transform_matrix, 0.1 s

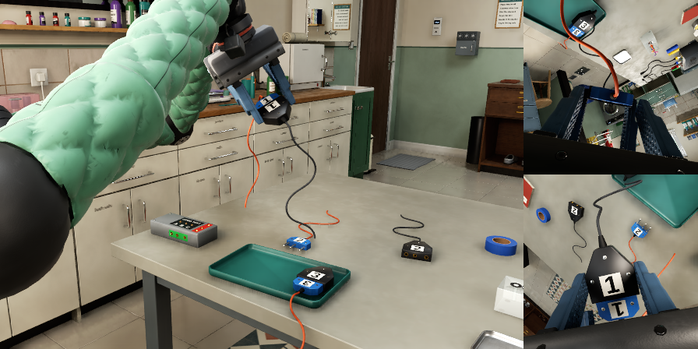R 569 431 277, 32 39 -86, -67 -55 -50, 52. L 540 455 289, 72 -27 -64, 66 56 50, 59. Camera 942 -304 378, -45 85 -26, 88 47 1
right matrix: 0.668 -0.672 0.319 0.569 -0.738 -0.547 0.394 0.431 -0.091 -0.499 -0.862 0.277; gripper: 0.052
left matrix: -0.222 0.660 0.718 0.540 0.786 0.557 -0.269 0.455 -0.577 0.505 -0.642 0.289; gripper: 0.059

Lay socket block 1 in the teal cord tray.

right matrix: 0.668 -0.672 0.319 0.569 -0.738 -0.547 0.395 0.431 -0.091 -0.499 -0.862 0.277; gripper: 0.042
left matrix: -0.222 0.660 0.718 0.528 0.786 0.557 -0.269 0.466 -0.577 0.505 -0.642 0.297
